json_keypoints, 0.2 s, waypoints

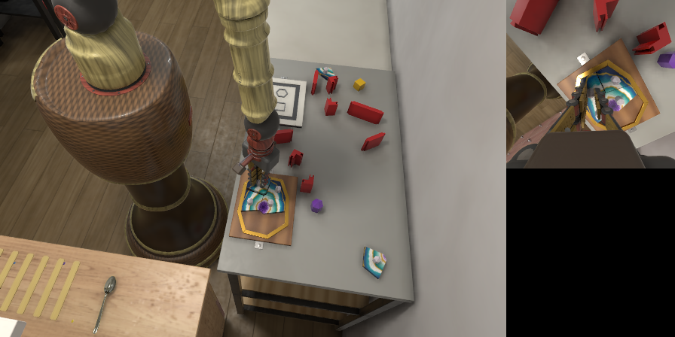R 416 -188 901, 0 0 -100, 76 -65 0, 14. Base. Camera 398 -677 1792, 0 51 -86, 100 1 0
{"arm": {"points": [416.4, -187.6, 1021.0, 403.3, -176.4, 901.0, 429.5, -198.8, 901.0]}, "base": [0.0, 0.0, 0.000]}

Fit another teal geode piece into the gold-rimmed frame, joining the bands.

{"arm": {"points": [416.4, -189.4, 1018.3, 408.9, -182.9, 898.3, 424.1, -195.8, 898.3]}, "base": [0.1, 0.0, 0.000]}
